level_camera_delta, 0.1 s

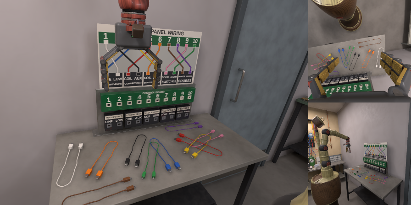R -53 179 503, 1 100 0, -96 1 -28, 132. Base. Camera 612, 3 40 92, 100 -8 0

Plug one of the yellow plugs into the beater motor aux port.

R505501507499500501500 B527469499
